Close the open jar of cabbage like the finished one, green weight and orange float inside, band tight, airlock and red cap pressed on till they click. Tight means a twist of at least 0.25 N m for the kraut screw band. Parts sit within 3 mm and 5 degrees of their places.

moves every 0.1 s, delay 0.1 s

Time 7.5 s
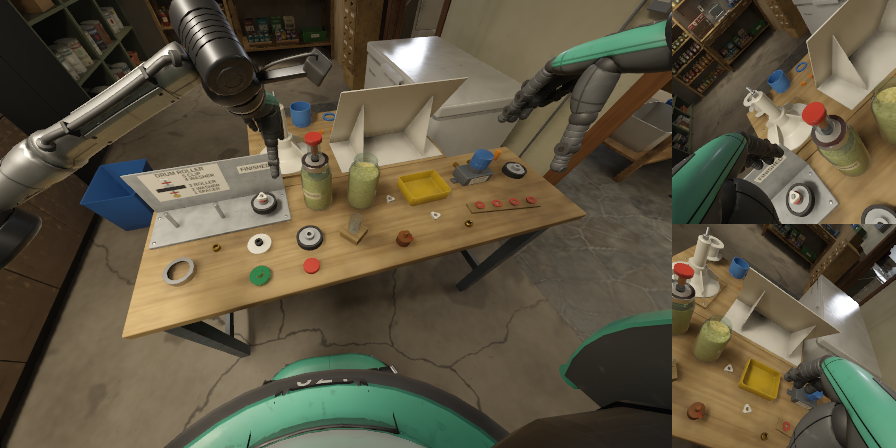C554 R572545322501600500490500600096t515488623i521606624m504606625r487607622l472604602e625549255 L474569344500600500509500400096t515512623i521394624m504394625r487393622l472396602e404548282

hold
B500498500
B500493502
R501500500 B500486503
B500479505
B500472506
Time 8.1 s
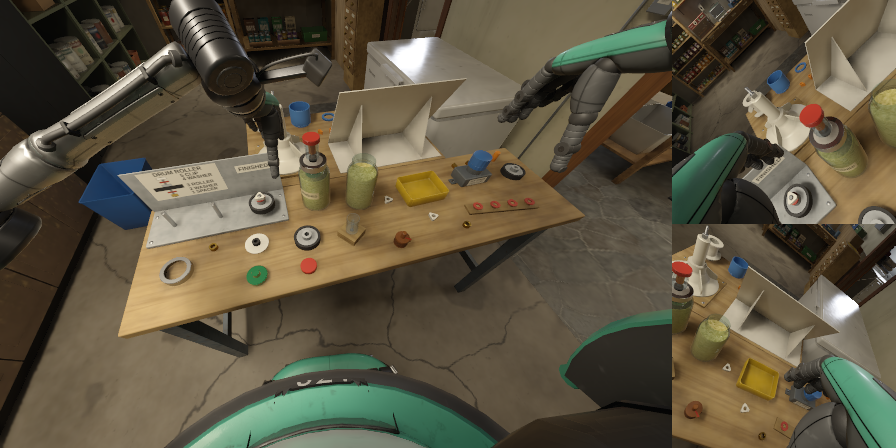C554 R572544322501600500490500600096t515488623i521606624m504606625r487607622l472604602e626549256 L474569344501600500509500400096t515512623i521394624m504394625r487393622l472396602e405548283

B501466508
B501461509
B501456510
B500452510
B501449511
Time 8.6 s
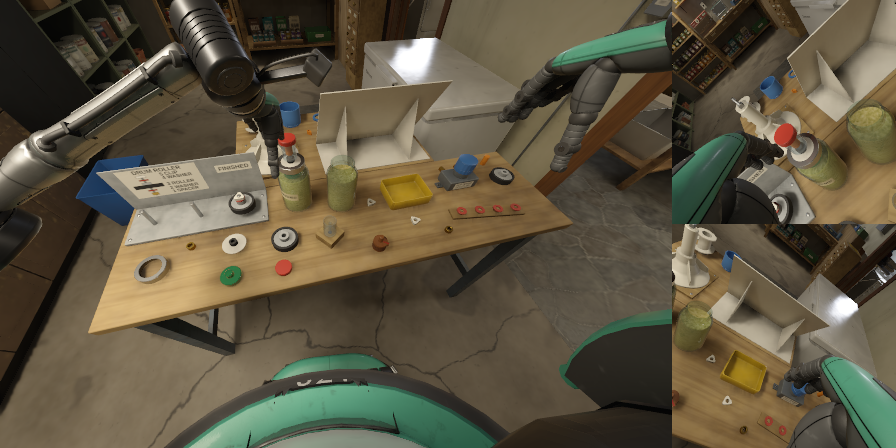C554 R572544322501600500490500600096t515488623i521606624m504606625r487607622l472604602e623549255 L474569344500600500509500400096t515512623i521394624m504394625r487393622l472396602e402548283

B501446512
B501443513
B501442513
B501442513
B501443513
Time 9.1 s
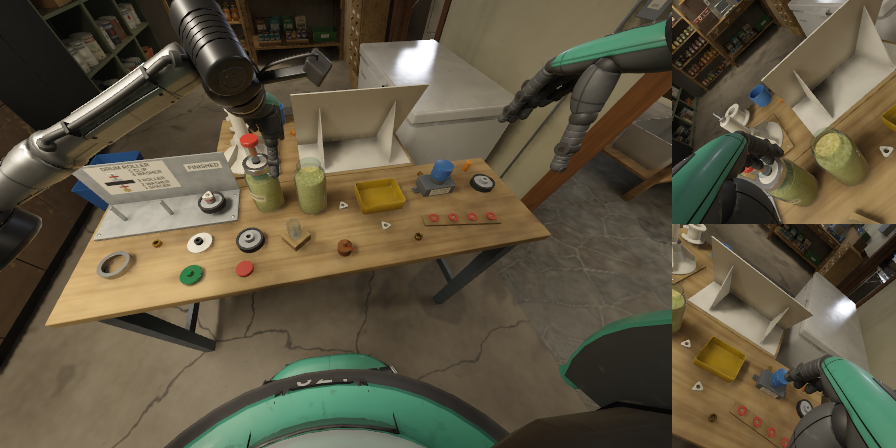C554 R572545322501600500490500600096t515488623i521606624m504606625r487607622l472604602e625549255 L474569344500600500509500400096t515512623i521394624m504394625r487393622l472396602e404548282

B501445512
B501448512
B501451511
B501454510
B500459509
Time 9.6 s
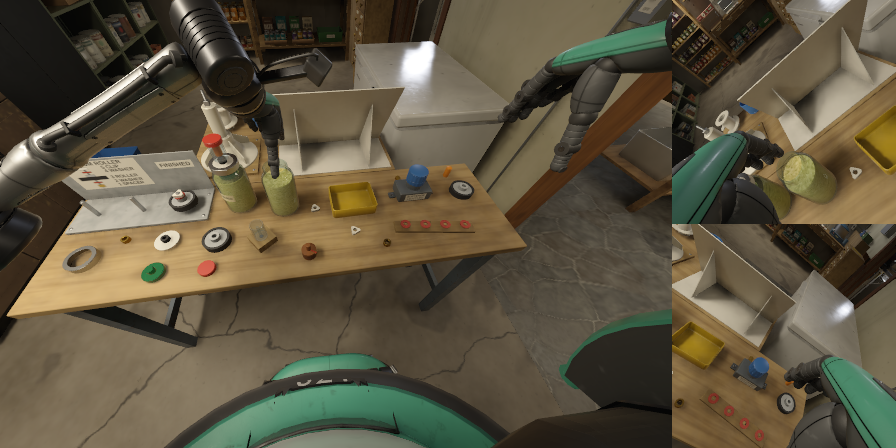C554 R572545322501600500490500600096t515488623i521606624m504606625r487607622l472604602e625549255 L474569344500600500509500400096t515512623i521394624m504394625r487393622l472396602e403548282

B500464508
B500470507
B500476505
B500483504
B500490502
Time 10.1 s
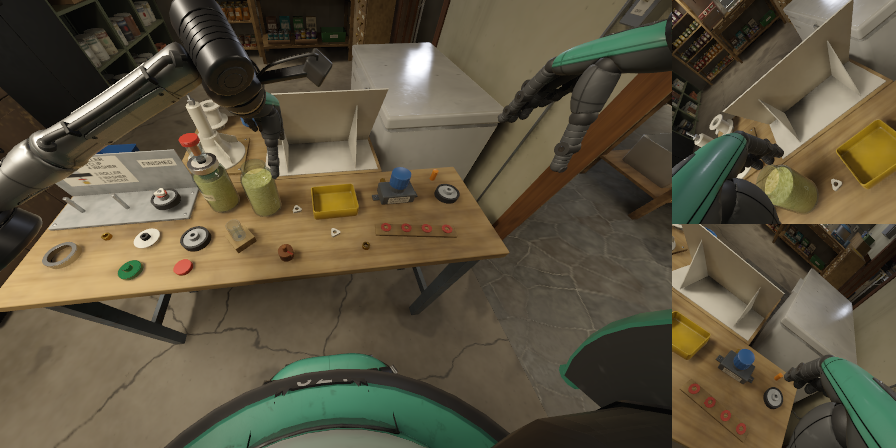C554 R572545322500600500490500600096t515488623i521606624m504606625r487607622l472604602e625549255 L474569344500600500509500400096t515512623i521394624m504394625r487393622l472396602e403548282

hold
hold
hold
Lm500503500
Li498500500m500520498r500513502l500503502
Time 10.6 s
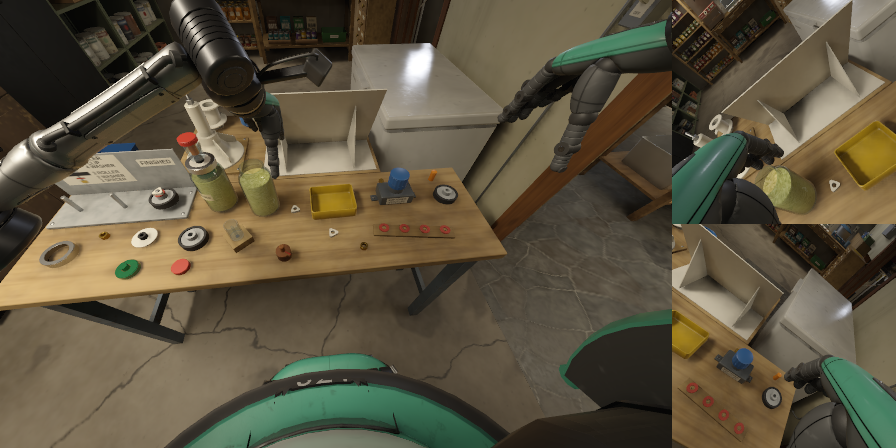C554 R572544322501600500490500600096t515488623i521606624m504606625r487607622l472604602e626549256 L474569344500600500509500400096t515512623i521394624m504394625r487393622l472396602e404548283

Li496500500m500547483r500540494l502524507
Li495500500m502556459r502561468l506556494
Lm502539454r503551450l507561465
Li498500500m502515467r502524453l504538454
Lr501505474l501510464
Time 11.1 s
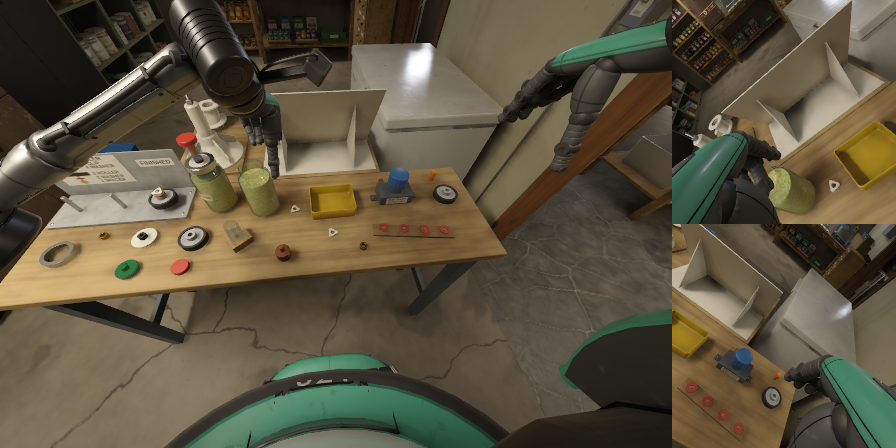C554 R572545322501600500490500600096t515488623i521606624m504606625r487607622l472604602e626549255 L474569344500600500509500400071t515512623i516396624m506456578r490460576l479462575e404548283

Ll500499488
Lt500499500i500501500r500500497l501499495
L493502498t500494501i500507501
L483505495t500488501i500511501
L470509491500499500500t500485501i500514501
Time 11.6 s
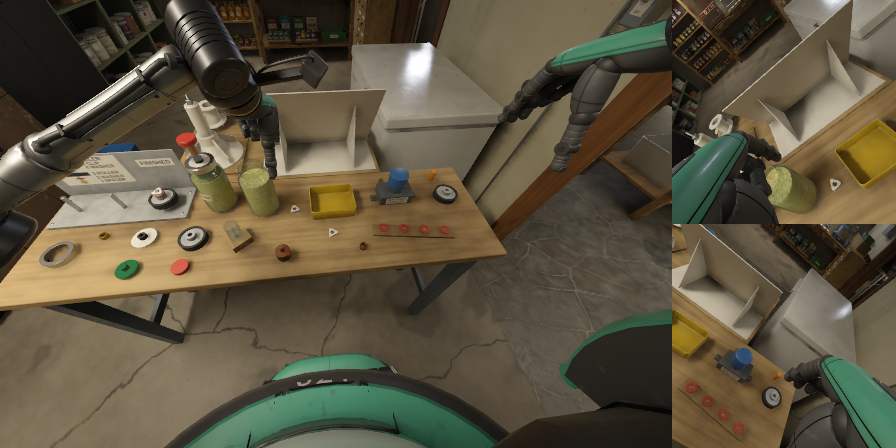C554 R572545322501600500490500600096t515488623i521606624m504606625r487607622l472604602e625549255 L471570343500600500509500400062t515506624i516402625m506456575r490460566l479461560e401549280

L460513488500497500500t500487500i500514500
L454515487501496500500t500488500i500513500
L451516486501495501500t500486500i500513500
L450517485501495501500t500486500i500513500
L450518486500495500500t500489500i500512500e472487454
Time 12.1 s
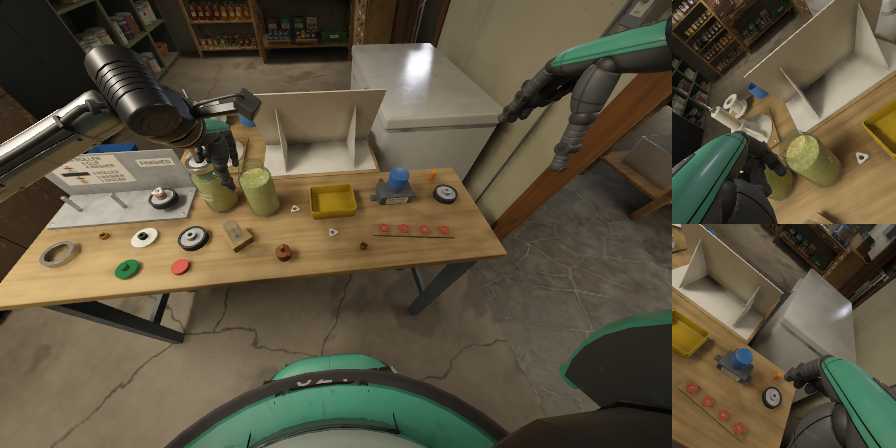C554 R572545322501600500490500600096t515488623i521606624m504606625r487607622l472604602e625549255 L446578336500600502517502401030t515485624i516423625m506456575r490460566l479461560e384550260

L450518486500495500500t500491500i500505500
L451518486501495500500t500494500i500504500
L451519486501495500500t500498500i499503500
L451520486501495501500i500501500
L451520486500495501500t501489497i501512497m500500498r500500499l500500498
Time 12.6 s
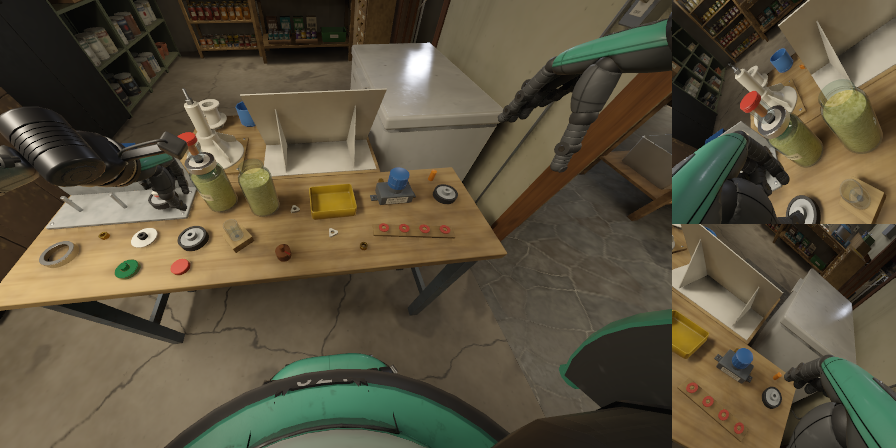C554 R572544322501600500490500600096t515488623i521606624m504606625r487607622l472604602e625549255 L419589329499600503526503403018t515476624i515431625m506456575r490460566l479461560e374540235

L452521486500495500500t500499500i500501500m500501500r500500501l500500499
L453522486501495500500t501491498i501509498m500500499r500500499l500500499
L453522487501495501500t499504501i499495501m500500501r500500501l500500501
L453524487501495501500i499496501
L453525487501495500500
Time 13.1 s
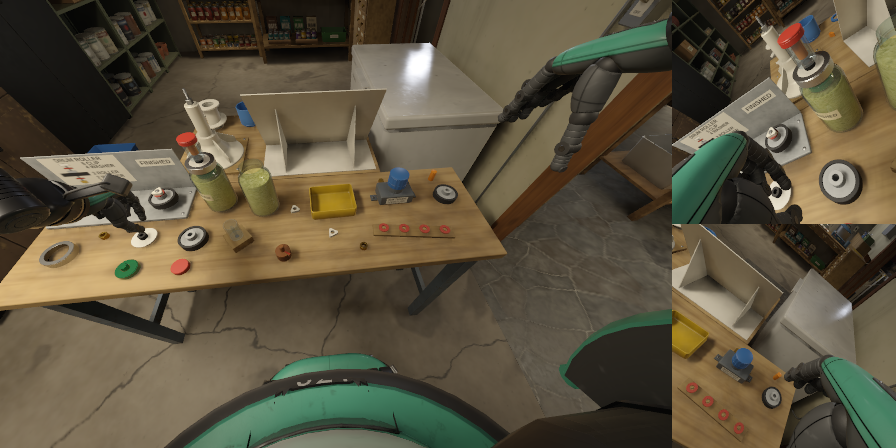C554 R572544322501600500490500600096t515488623i521606624m504606625r487607622l472604602e625549255 L393601322499600504535504406012t515472624i516434625m506456574r490460566l478461559e374529220

L455528487501495500500
L457530487501495500500
L460532489501495501500
L465534491501495501500
L476533493500496500500
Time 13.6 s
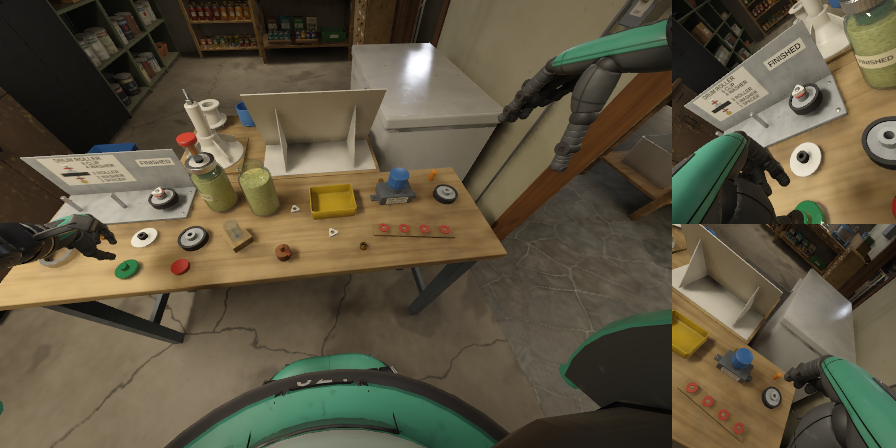C554 R572544322501600500490500600096t515488623i521606624m504606625r487607622l472604602e625549255 L371618316498600505543506410015t515474624i515432625m506456574r490460566l478461560e374528218

L486527496500498500500
L494517498
hold
hold
hold
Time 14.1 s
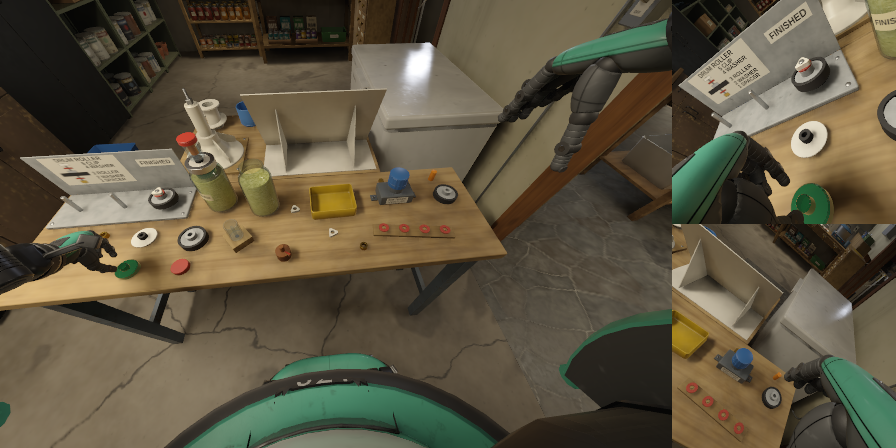C554 R572544322501600500490500600096t515488623i521606624m504606625r487607622l472604602e625549255 L367626314498600505545505411015t515474624i515432625m506456574r490460566l478461560e373531220

hold
hold
L501499501
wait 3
L500502500
L500504500
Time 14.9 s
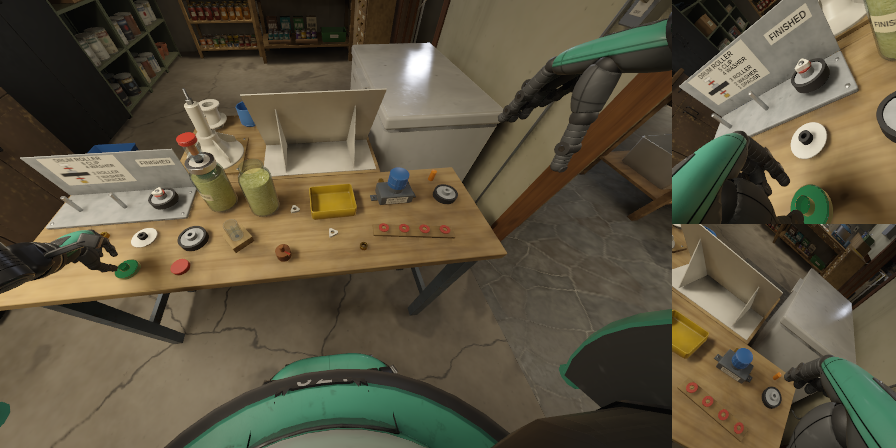C554 R572545322501600500490500600096t515488623i521606624m504606625r487607622l472604602e625549255 L367626315498600505545506411015t515474624i515432625m506456574r490460566l478461560e373531220

L501505499
L501505499
L501505500
L500504500
L500504500
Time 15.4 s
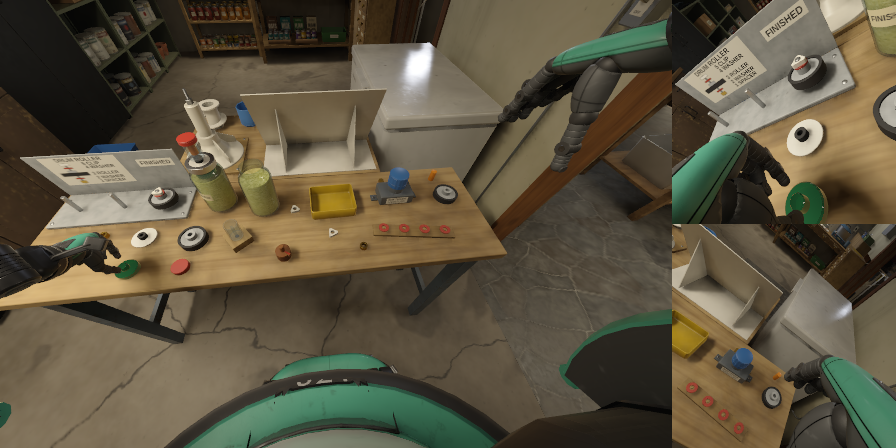C554 R572545322501600500490500600096t515488623i521606624m504606625r487607622l472604602e625549255 L368629315498600505545505411015t515474624i515432625m506456574r490460566l478461560e373532221

L500505500
L500505500
L500505500
L500505500
L500505500
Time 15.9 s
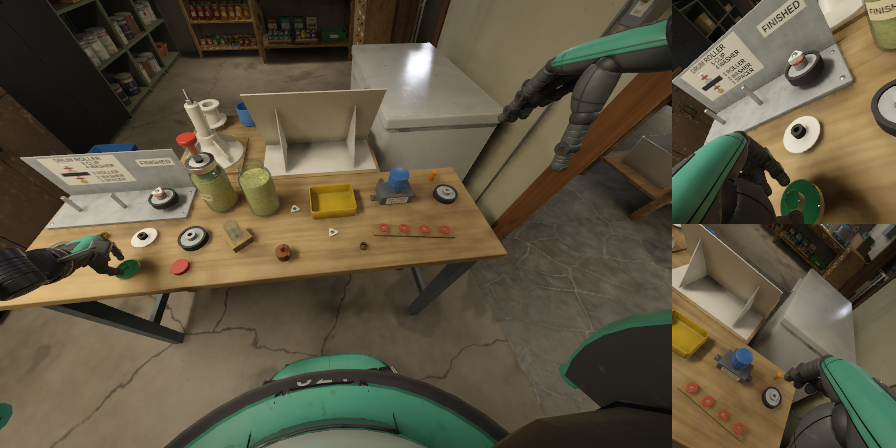C554 R572544322501600500490500600096t515488623i521606624m504606625r487607622l472604602e625549255 L368632315498600505545505411015t515474624i515432625m506456574r490460566l478461560e373534222

L500505499
L500505499
L500505500
L500500500
hold
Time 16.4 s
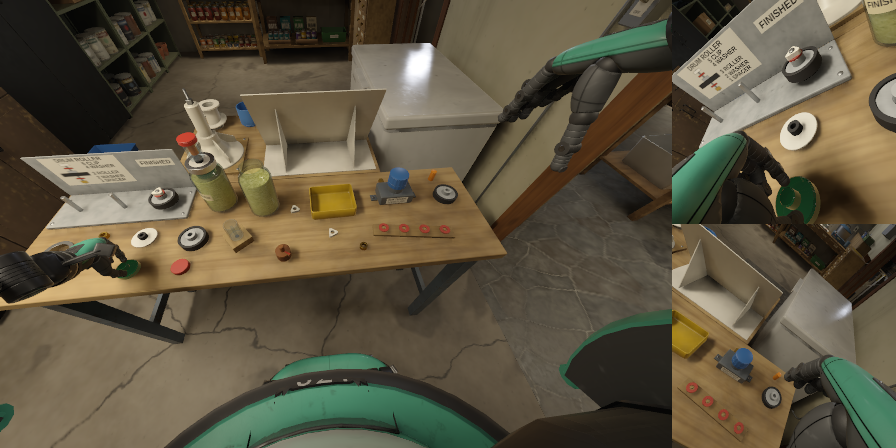C554 R572545322501600500490500600096t515488623i521606624m504606625r487607622l472604602e625549256 L368634315498600505545505411015t515474624i515432625m506456574r490460566l478461560e373535223

hold
hold
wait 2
L501499500t501500501
L501498500t501498501i500503500
Lt500495500i500505500
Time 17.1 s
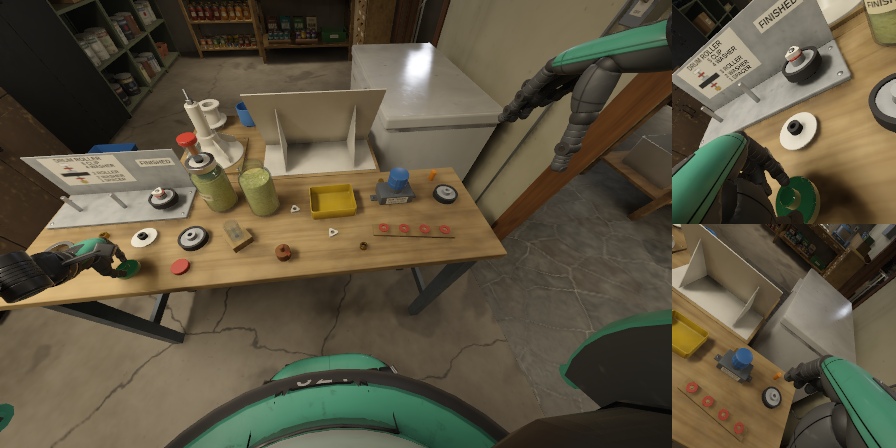C554 R572544322501600500490500600096t515488623i521606624m504606625r487607622l472604602e625549255 L368633314498600505545505411015t515475625i515432625m506456574r490460566l478461560e373535222

Lt500494500i500505500
Lt499494500i500505500
Lt500495500i501506500
Lt500498499i500502499
Lt501493497i501508497m500500499r500500499l501500499
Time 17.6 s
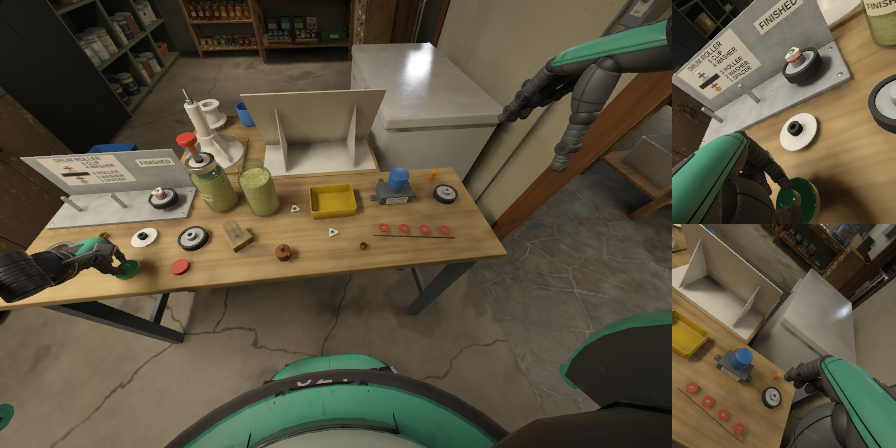C554 R572544322501600500490500600096t515488623i521606624m504606625r487607622l472604602e625549255 L368633314498600505545505411007t515469625i515438626m506456574r490460566l478461560e373534222

Lt502487495i502513495m500500497r500500497l501500497
Lt502483495i503515495
Lm500500497r500500497l501500497
L500499500t501485495m500500497r500500497l501499497
Lm500500497r500500497
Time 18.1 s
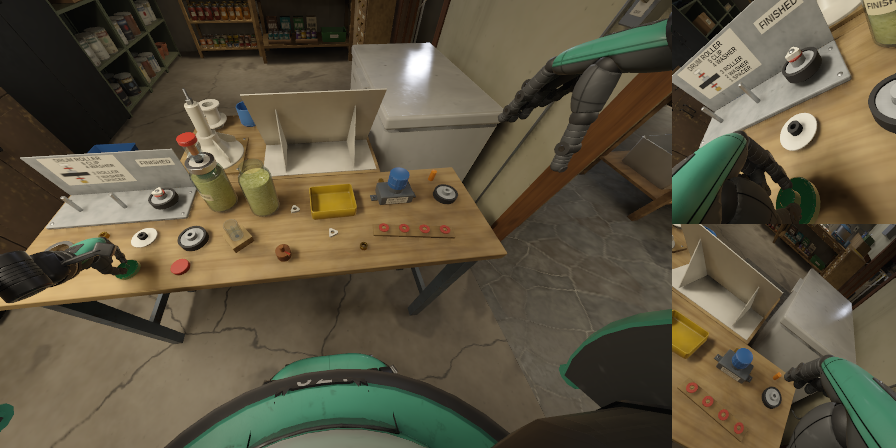C554 R572544322501600500490500600096t515488623i521606624m504606625r487607622l472604602e625549255 L368633314498600505545505411005t515467624i517439625m506456571r490460563l479461556e373535222

Lm500500497r500500497l500500498
Li501515495m500500497r500500497l500500498
hold
Lt502486496m500500497r500499498l500499498
hold
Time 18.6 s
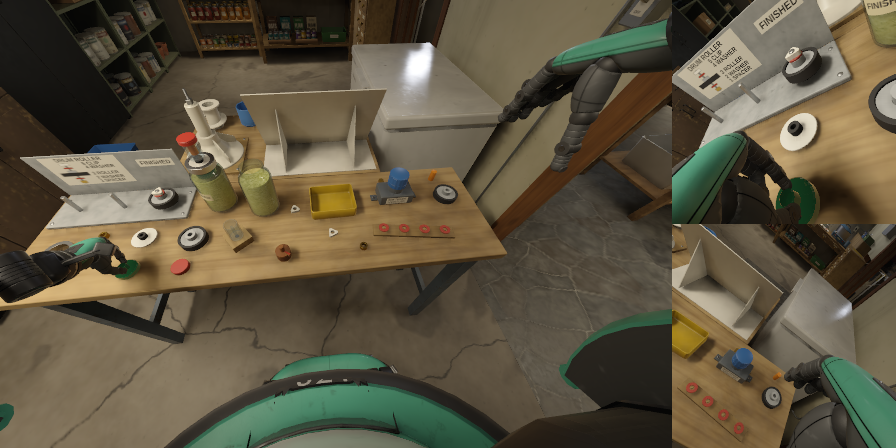C554 R572544322501600500490500600096t515488623i521606624m504606625r487607622l472604602e625549255 L368633314498600505545505411005t515467624i515439625m506456567r490460559l479460553e373535222

L499499500m500500497r500499498
hold
Lt502485495m500499498r500499499l500499499
hold
L501494499
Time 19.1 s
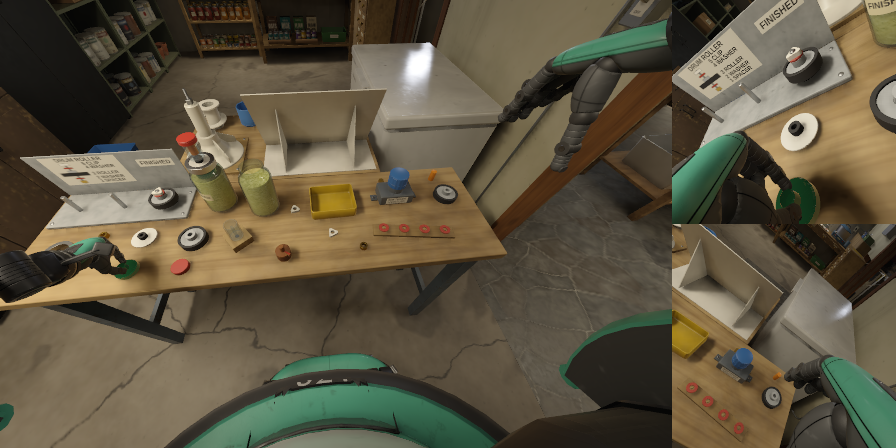C554 R572544322501600500490500600096t515488623i521606624m504606625r487607622l472604602e625549255 L368633315498600505545505411006t515468624i515439625m507455563r490459557l478459551e373534222

L501484500r499499499
L503472502500501500500
L507460505500504500500
L512454508499507500500
L518453512499509500500
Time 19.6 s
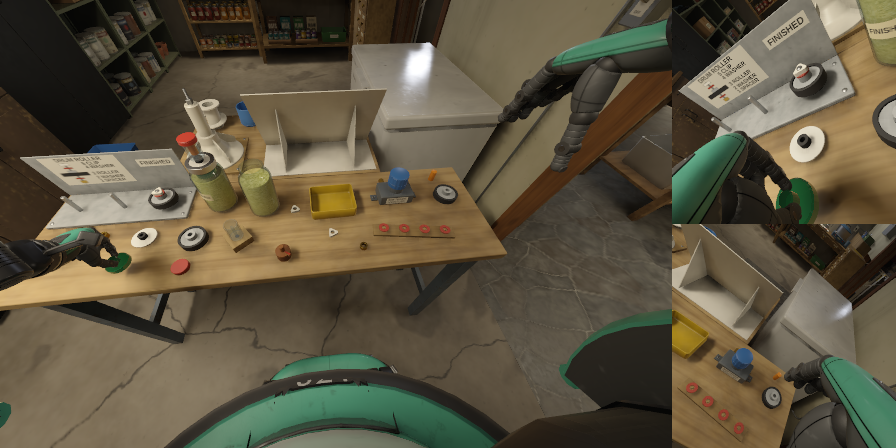C554 R572544322501600500490500600096t515488623i521606624m504606625r487607622l472604602e626549255 L370619316498600505541506409005t515467624i515439625m507455563r490458556l478459551e374527218

L524456516500510500500
L529461520500510499500
L532465523500510499500
L535468526500510500500
L537473527500510500500
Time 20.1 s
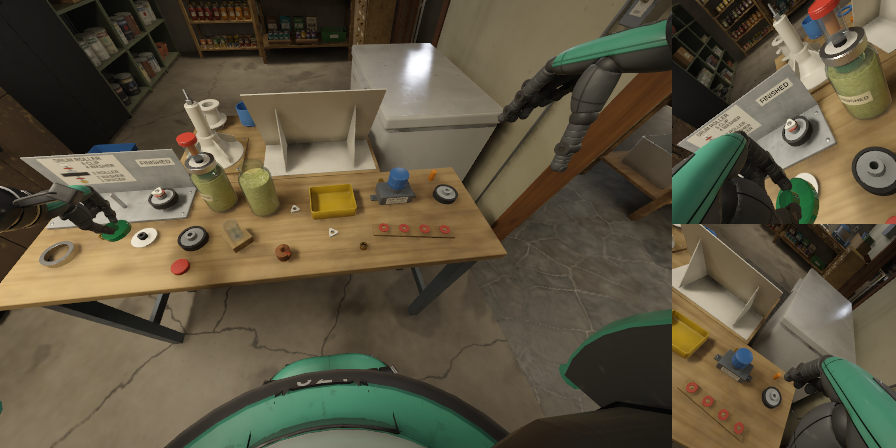C554 R572544322501600500490500600096t515488623i521606624m504606625r487607622l472604602e625549255 L384597326499600505524505403005t515467624i515439625m507455563r490458556l478459551e374528220

L539476528500510500500
L540479529500510500500
L540482529500509499500
L541484530500509499500e507524538
L542487530501510500500
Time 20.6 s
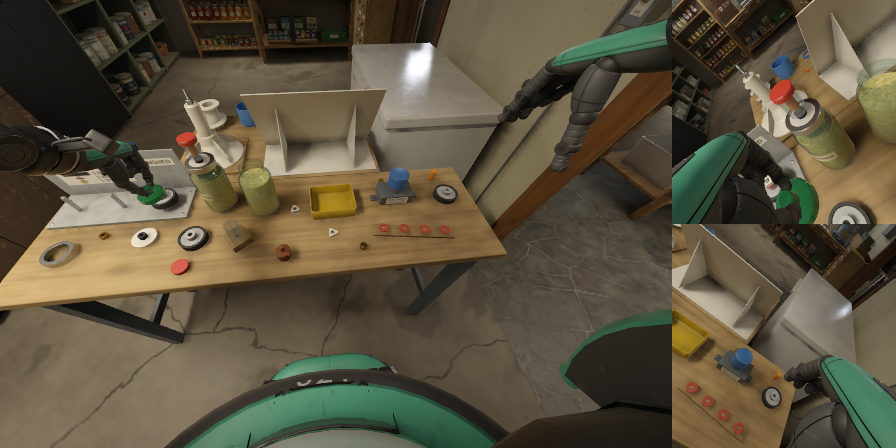C554 R572544322501600500490500600096t515488623i521606624m504606625r487607622l472604602e625549255 L406586342501600505506505400005t515467624i515439625m507455563r490458556l478459551e375542238

L543489531501510500500
L543493530500510500500
L543495531500510500500
L543498531501510500500
L542502530501509500500
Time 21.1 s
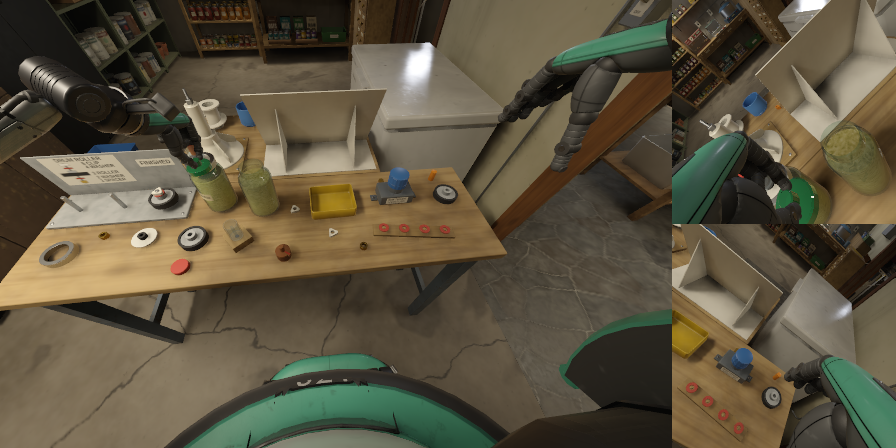C554 R572544322501600500490500600096t515488623i521606624m504606625r487607622l472604602e625549255 L430581359501600505486505401005t515467624i515439625m507455563r490458556l478459551e386552261

L540508528501509500500
L532512522501507500500
L521515515501504500500
L510514508
L503507502
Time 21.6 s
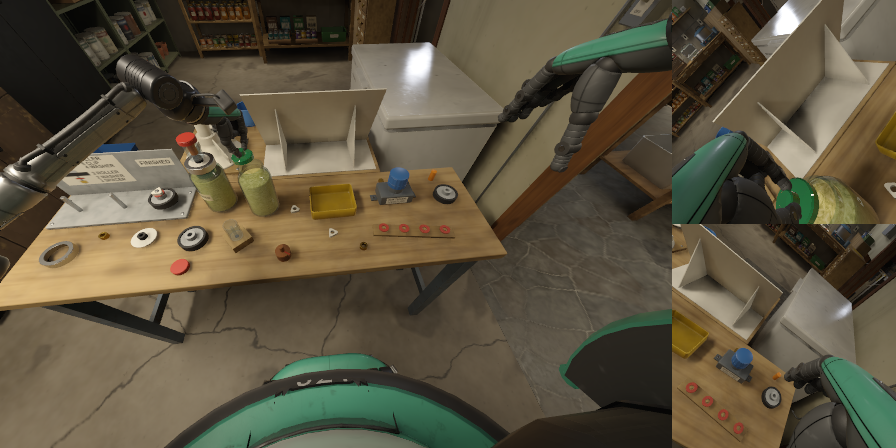C554 R572545322501600500490500600096t515488623i521606624m504606625r487607622l472604602e625549255 L447587370502600505474505404005t515467624i515439625m507455563r490458556l478459551e396556273

hold
L499499499500500500500
hold
L500499500
L501500500
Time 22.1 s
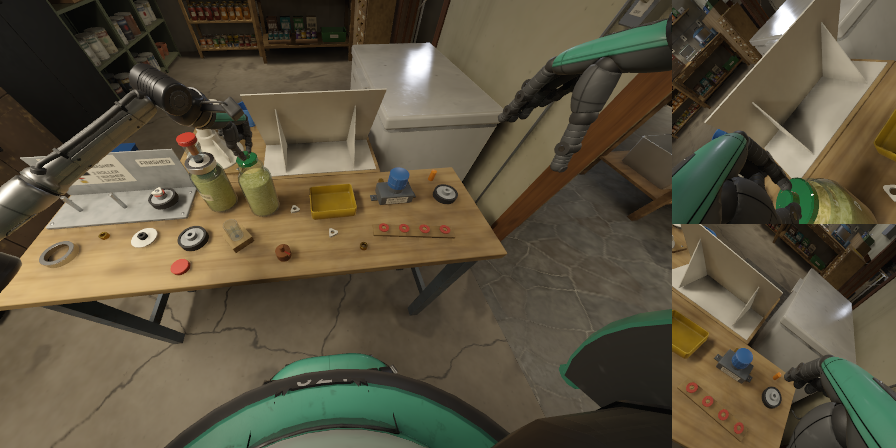C554 R572545322501600500490500600096t515488623i521606624m504606625r487607622l472604602e625549255 L447588371502600505474505404005t515467624i515439625m507455563r490458556l478459551e396557273

L501502499
L501504499
L502505499
L502505499
L501505499
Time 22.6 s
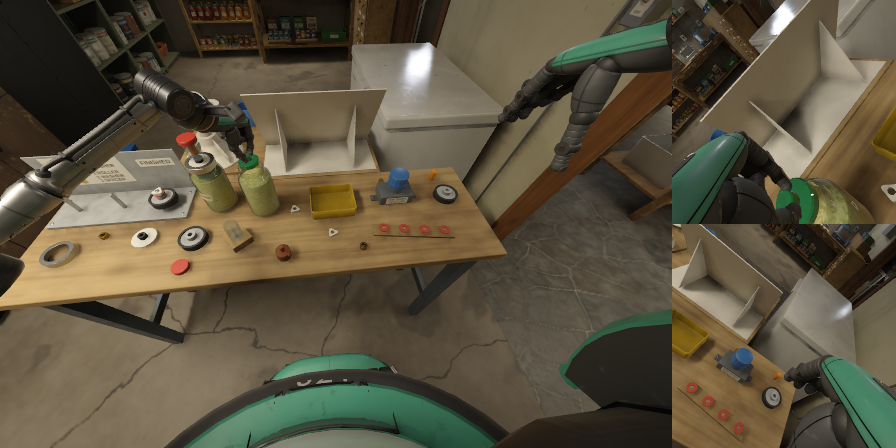C554 R572545322501600500490500600096t515488623i521606624m504606625r487607622l472604602e625549255 L448590370502600505474505404005t515467624i515439625m507455563r490458556l478459551e397558273

L500505499
L500505499e498498499
L500505499
L500504500
L500505500
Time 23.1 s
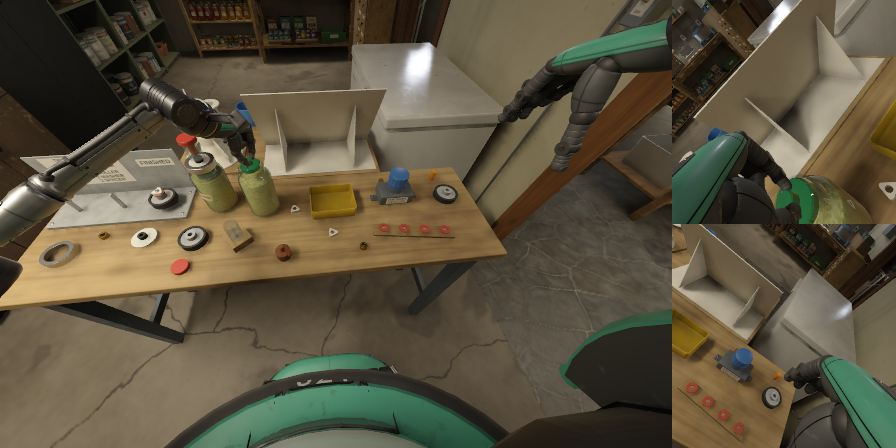C554 R572544322501600500490500600096t515488623i521606624m504606625r487607622l472604602e625549255 L448593370502600505474505404005t515467624i515439625m507455563r490458556l478459551e396558272

L500505500
L501505499
L501504499
L500504500
L500504500
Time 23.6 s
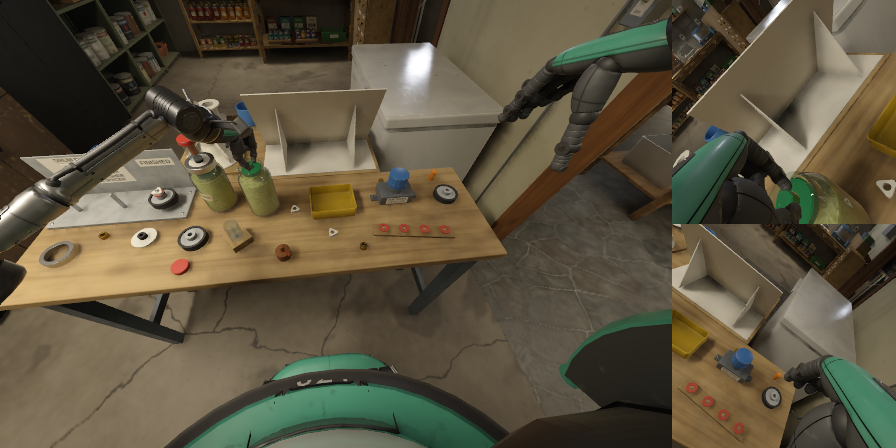C554 R572544322501600500490500600096t515488623i521606624m504606625r487607622l472604602e625549255 L448596370502600505474505404005t515467624i515439625m507455563r490458556l478459551e397559272

L500505500
L500505500
L500504500t501493498i501508498
Lt500501500i500501500
Li500499500
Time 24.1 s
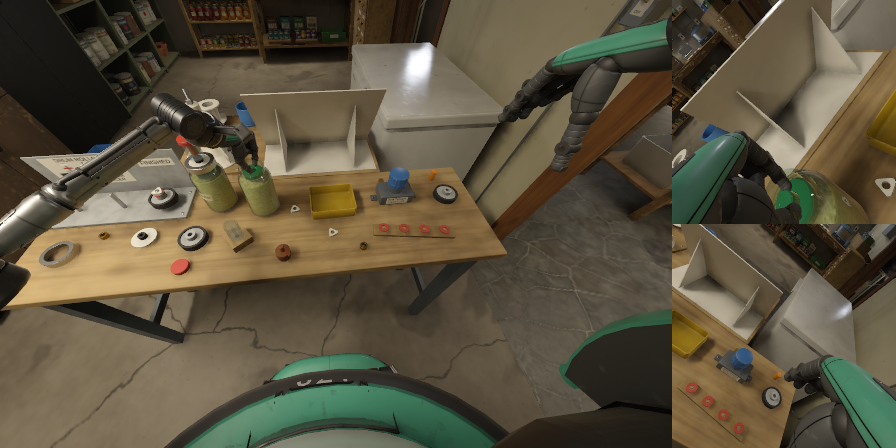C554 R572544322501600500490500600096t515488623i521606624m504606625r487607622l472604602e625549255 L448599370502600505474505404006t516468624i515439625m507455563r490458556l478459551e397560272

Lt500501500i500499500
hold
Li500499500m500500502r500501501l500501501
Lt500501500m500501505r500500503l500500503
Li500499500m500501504r500501504l500501503
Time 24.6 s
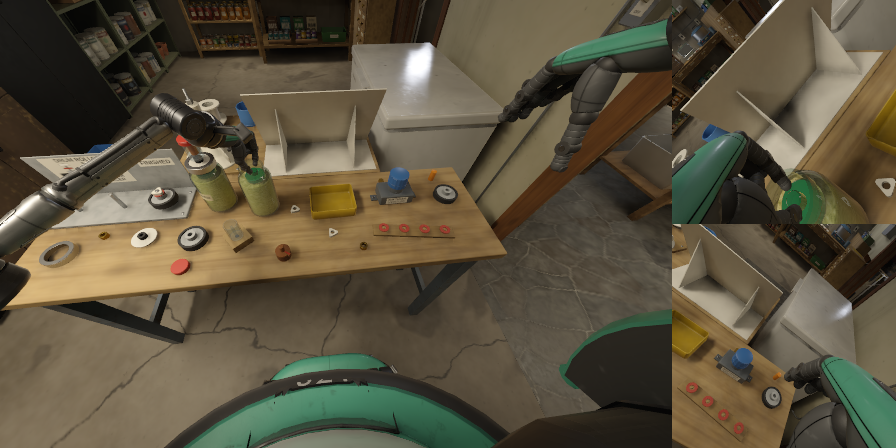C554 R572544322501600500490500600096t515488623i521606624m504606625r487607622l472604602e625549255 L448598370502600505474505404008t515469624i515437625m507455565r490459557l478459552e397560272

Lm500501506r500501507l501502506
Lm500500504l501501503
Lm500499504r500500504l500500503
L500496500m499499503r500500502l500500502
L500490500r500500502l501501502
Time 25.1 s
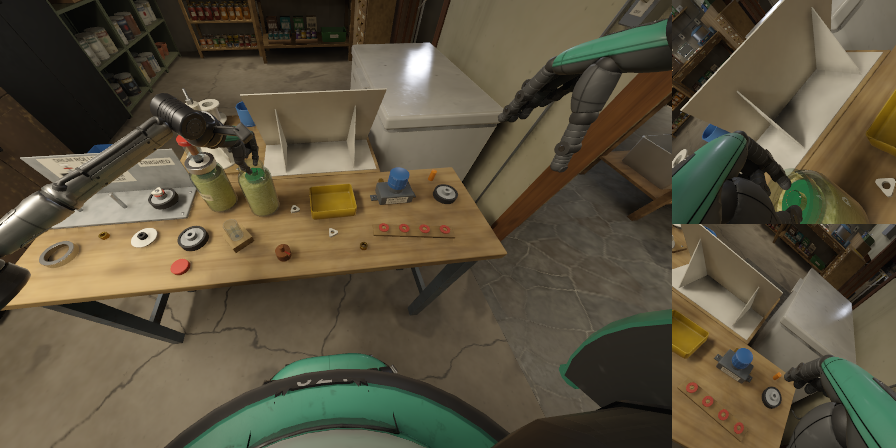C554 R572544322501600500490500600096t515488623i521606624m504606625r487607622l472604602e625549255 L448598370502600505474505404009t515470624i516436625m506456571r490460564l478460558e397559272

L500486500m500500502l501500501
L500485499l501500501
L500488499l500500501
L500494500m500501501
hold
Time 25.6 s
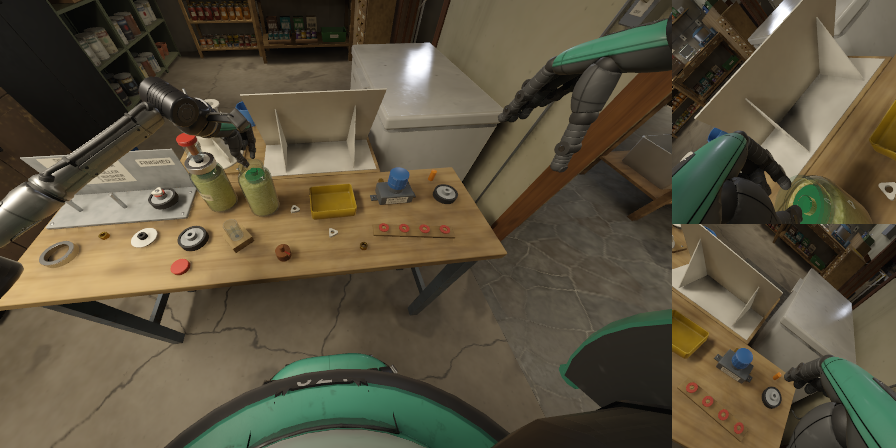C554 R572544322501600500490500600096t515488623i521606624m504606625r487607622l472604602e625549255 L448592370502600505474505404009t515470624i516436625m507456573r490460566l479461559e396557272

hold
hold
Lt504499501i499497500m500500501
Lt527488498i499475500m499500514r500501505l501500501
Lt545469485i502450493m497471546r499491534l500499516
Lt545452469i506433478m495418544r494449554l492478540
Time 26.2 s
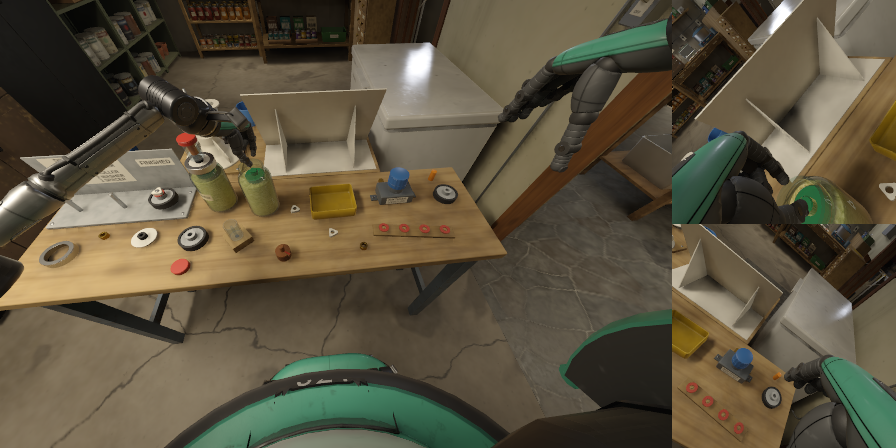C554 R572544322501600500490500600096t515488623i521606624m504606625r487607622l472604602e625549255 L448592370502600505474505404010t532464624i515422626m506457583r490461569l479461561e396557272

Lt521444458i510447473m497398515r493405532l481438537
Lt497454463i509471480m501423486r494411501l480420508
Lt489474478i506490490l486442488
Lt492492495i502501501m502494494l496477487
Lt498507506i494522518m500520512r501506504
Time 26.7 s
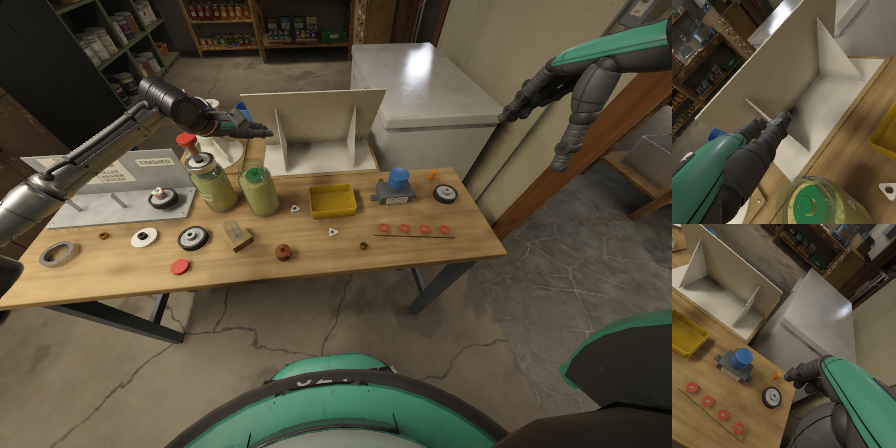C554 R572544322501600500490500600096t515488623i521606624m504606625r487607622l472604602e625549255 L448592370502600505474505404028t560399576i526359600m504353608r483362604l458382590e396557272

Lt494521512i491555529m499567515r502545517l502516510
Lt483534511i492580522m501596483r506586496l512558510
Lt471543501i498570507m502578457r506584459l519576480
Lt472536493i500541497m503536457r504550451l515558460
Lt480524492i501513497l510521462
